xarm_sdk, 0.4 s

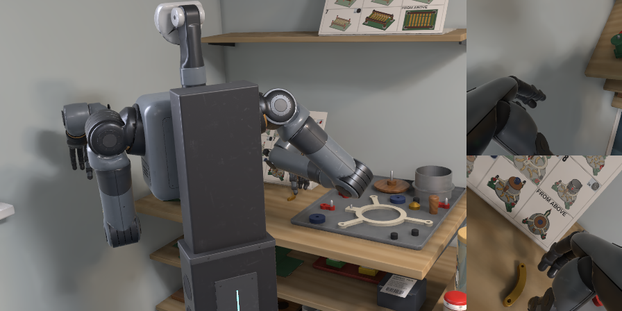R 410 -456 841, 1 1 -100, 61 -79 0, 39, tips 17 19 124, 26 75 125, 6 75 124, -13 40 67. L 434 259 1027, 0 0 -100, -100 0 0, 96, tips 17 13 122, 29 -106 123, 6 -107 125, -18 -107 121. Base. Camera -1263 365 1530, 91 -31 -29, -35 -94 -7
right.set_servo_cartesian([410.1, -455.7, 841.5, -179.9, -0.5, 37.9])
right.set_gripper_position(348)
right.move_thumb(16.8, 18.9, 123.8)
right.move_index(26.1, 74.7, 124.6)
right.move_middle(5.6, 74.7, 124.4)
right.move_ring(-13.1, 40.2, 67.0)
left.set_servo_cartesian([433.7, 258.8, 1027.2, 179.9, 0.0, -90.0])
left.set_gripper_position(850)
left.move_thumb(16.9, 12.7, 122.0)
left.move_index(29.1, -106.0, 123.5)
left.move_middle(5.6, -106.9, 124.6)
left.move_ring(-18.0, -107.0, 121.0)
base.move(0.0, 0.0, 0.0)

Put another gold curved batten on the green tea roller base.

right.set_servo_cartesian([412.4, -455.2, 843.9, -180.4, -0.5, 43.6])
right.set_gripper_position(346)
right.move_thumb(16.7, 19.5, 123.8)
right.move_index(26.0, 75.2, 124.8)
right.move_middle(5.6, 74.2, 124.4)
right.move_ring(-13.1, 40.2, 67.3)
left.set_servo_cartesian([433.6, 258.8, 1027.3, 180.0, 0.0, -90.0])
base.move(0.0, -0.1, 0.0)
